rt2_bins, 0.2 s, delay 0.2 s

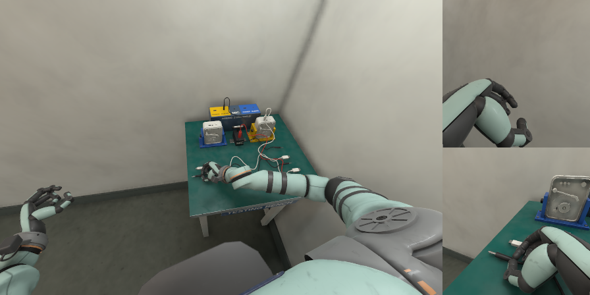R 450 -94 799, 12 67 -73, 98 -18 0, 0, tips 16 31 91, 16 47 92, 5 36 62. L 439 278 970, 70 -69 -19, -71 -71 -4, 12, tips 14 -22 91, 15 -56 92, 5 -36 62. Base. Head -21 45. Camera 119 -30 1386, 59 -26 -77, -36 -93 4

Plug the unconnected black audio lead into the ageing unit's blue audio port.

0 128 128 128 128 128 128 255 129 136 123 130 121 123 128 128 126 128 128 128 128 128 128 218 128 128 128 128 128 128 128 128 128 128 128 128 128 128
